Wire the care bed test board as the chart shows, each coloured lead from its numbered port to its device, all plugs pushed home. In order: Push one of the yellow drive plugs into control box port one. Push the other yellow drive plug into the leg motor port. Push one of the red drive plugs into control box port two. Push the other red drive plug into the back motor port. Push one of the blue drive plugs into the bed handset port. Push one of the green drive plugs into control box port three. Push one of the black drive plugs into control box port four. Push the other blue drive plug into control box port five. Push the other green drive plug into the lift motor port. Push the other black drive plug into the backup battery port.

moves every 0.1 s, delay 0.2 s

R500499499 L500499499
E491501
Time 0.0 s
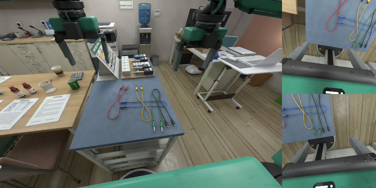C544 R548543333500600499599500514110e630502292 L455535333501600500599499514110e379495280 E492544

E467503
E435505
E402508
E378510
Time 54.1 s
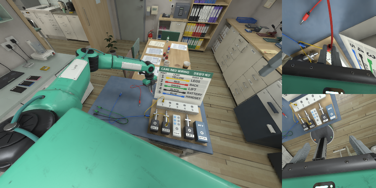C552 R595539294499600499591500459110e643498215 L523650380513598484580500559012e434565360 E524552

Re501501503 L528484490518511510500e547480499
L528486489519511509500e549482496
L527488487520510509500
L528487486520510508500
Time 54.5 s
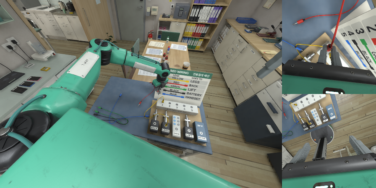C552 R595541294499600499591500459110e643499216 L536644376495599510589500546012e453554361 E524552

L528493484520511507500
L528497482520511506500
L527503480520511505500e551499481
L525509480520510504500
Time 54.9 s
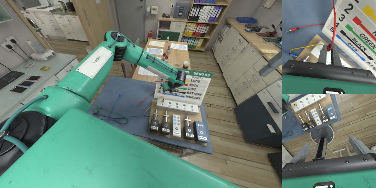C552 R595539294499600499591500459110e643499216 L549639370487591540595500531012e473547357 E524552

L520518483516508503500
Re500500502 L514526487511506502500e526529486
L506525493506504501500e512533493
L501519497e501525498
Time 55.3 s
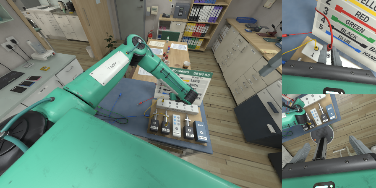C552 R595539294499600499591500459110e642499216 L560643363489575566599500517012e493549349 E524552

L498510499e500511499
L498502499500500499500e502505499
hold
hold
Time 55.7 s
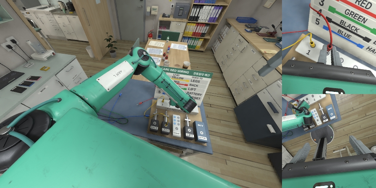C552 R595540294499600499591500459110e643499216 L562653361490571570599500513012e496560347 E524552

hold
hold
hold
hold
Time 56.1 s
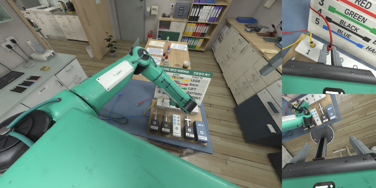C552 R595539294499600499591500459110e642498216 L562651361491571570599500513012e496559348 E524552

hold
L499507499502500500500
L499514498504500501500e504519495
L499513498e502522496
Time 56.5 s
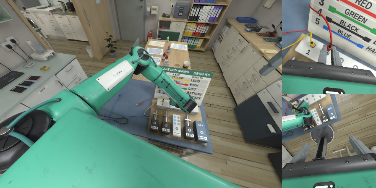C552 R595539294499600499591500459110e642498216 L562653361490570571599500514012e496560347 E524552

L499507499e498516499
L498504499
L498503499
L498502499
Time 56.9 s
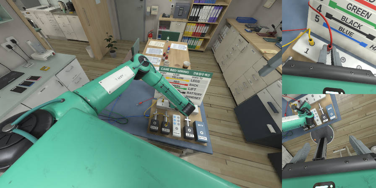C552 R595539294499600499591500459110e642499216 L562657360490568572599500514012e496567346 E524552

L498501500501500500500
hold
L498499500500500500500
L498500500
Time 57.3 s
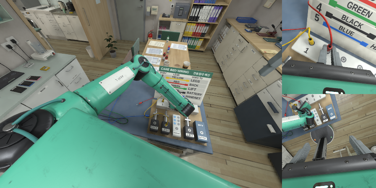C552 R595539294499600499591500459110e642499216 L562658360490568573599500513012e496568346 E524552

L499503499
L499508499
L499510499
L499512499
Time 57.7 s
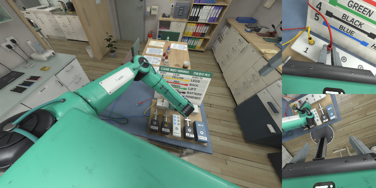C552 R595539295499600499591500459110e642499216 L562660360490568573599500513012e496569346 E524552

L499513498
L499517498e498517497
L499521498e496522497
L499522497e496521497
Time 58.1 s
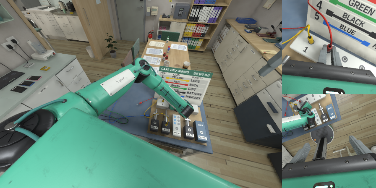C552 R595539295499600499591500459110e643499217 L563662361490566575599499514012e497573346 E524552

Le498513498
hold
L499508498
L499504498
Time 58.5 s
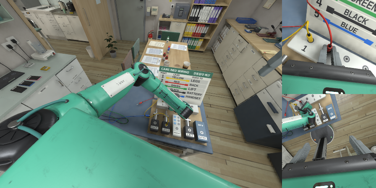C552 R596539295499600499591500459110e643499217 L563665361489566575599500514012e497576345 E524552

L499503498
hold
hold
hold
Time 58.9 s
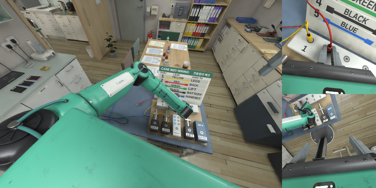C552 R595539295499600499591500459110e643499216 L562664361490567574599500514012e495576345 E524552

L499502498498500500518
hold
L499499499
hold
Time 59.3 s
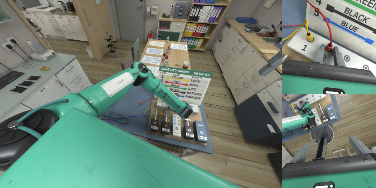C552 R595539295499600499591500459110e643499216 L562665360490567573599501514030e495576345 E524552

L498497499
L499496499
L499492496501500500500
L498486492502501500500
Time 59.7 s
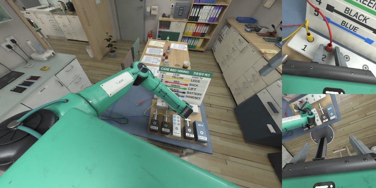C552 R595539294499600499591500459110e642499216 L562665360490568573599500514030e495576345 E524552

L498476486500502499500
L496469482496503499500e492479509
L490468484491507500500e482471515
L483470489487511500500e467470521
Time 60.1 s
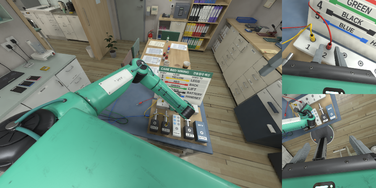C552 R595539294499600499591500459110e642499216 L562655355493569572599500511030e493570348 E524552

L479476495483514500500e457475522
L477484501482514501514e453478520
L476489504482515502500
L476492505482515503500
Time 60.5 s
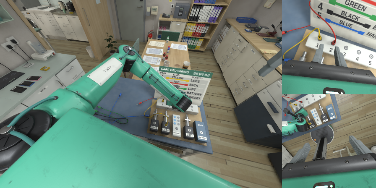C552 R595540295499600499591500459110e642499216 L555645352503582558600500494034e481560355 E524552

L475494506482515504500
L474497507483515505500
L474498508483514506500
L473500509483514507500
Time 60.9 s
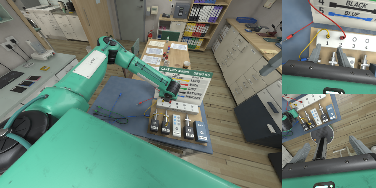C552 R595539294499600499591500459110e643499216 L544642355509595530595501468044e457553361 E524552

L473501509483515507500
L474503509484515508500e485501501
L474504509485515510500
L474505509486515511500
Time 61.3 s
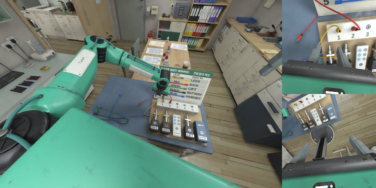C552 R595539294499600499591500459110e643499216 L533643359502600504585500448044e446552362 E524552

L475507509486515511500
L475509509486515512500
L475511510488515513500
L476513510489515514500
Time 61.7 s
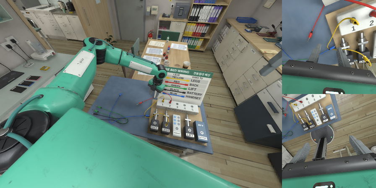C552 R595539294499600499591500459110e643499216 L522646363484597484571500430044e446556362 E524552

L476516509489515514500
L477518510490515514500e527515497
L478523510492514515500e531517495
L480527509493513514500
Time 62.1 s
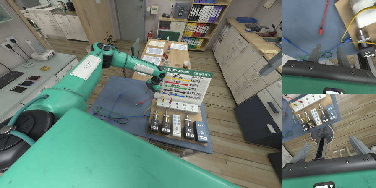C552 R595539294499600499591500459110e643499216 L513652367463589475556500417044e451561361 E524552

L484532506495510511500
L489532505497507507500
L493526502499504504500
L497517500
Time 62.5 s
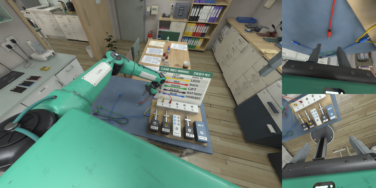C552 R595539294499600499591500459110e643499216 L505665371443578474541500409044e462570359 E524552

L499509499501501500500
hold
hold
hold
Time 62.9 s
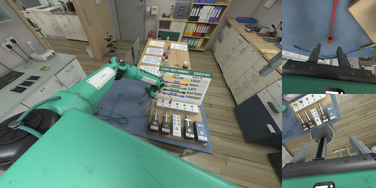C552 R595539294499600499591500459110e643499216 L504672371440576475538500408044e466577356 E524552

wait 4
L494503496500498500479
L488507493500497500500
L486512493500497500500e492505499
L488513494500497499500e496506499
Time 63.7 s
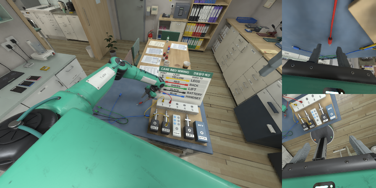C552 R595539294499600499591500459110e643499216 L504673371441576475539500408031e465577357 E524552

L492513495
L496512497500499500500
L499509499
L500506500
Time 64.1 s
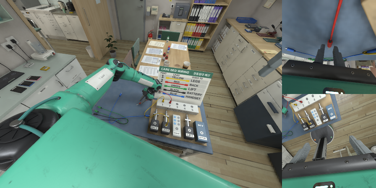C552 R595540294499600499591500459110e643499216 L499679369442577472543500410023e463580356 E524552

hold
hold
L499500499500500500477
hold
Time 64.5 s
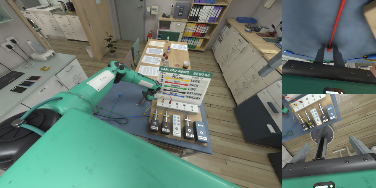C552 R595540294499600499591500459110e643499216 L499681369442577472543500410023e463582356 E524552

hold
hold
hold
hold
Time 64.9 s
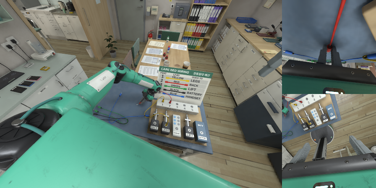C552 R595540294499600499591500459110e643499216 L499681369442576472543500410012e464582356 E524552

L499491499
L500481498501500499500
L502470495502501496500
L503464492503501492500e479469511
L506465487506502487500
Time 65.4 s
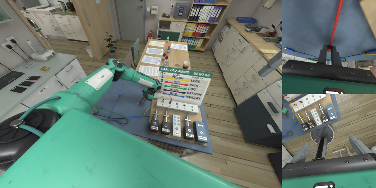C552 R595540294499600499591500459110e643499215 L500676368443577473543500410012e462579356 E524552

L509468483508503482500
L511473481508504480500
L512477479508504479500
L513480478508503478500
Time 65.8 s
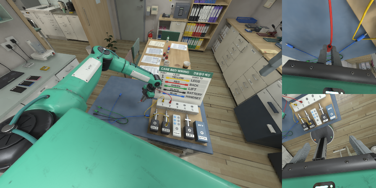C552 R595539294499600499591500459110e643499216 L504660361464592486538501408012e445562361 E524552

L514482478508503478500
L513484477507504478500e470491497
L514485477507504477500e471497495
L515486476507503477500e471504494
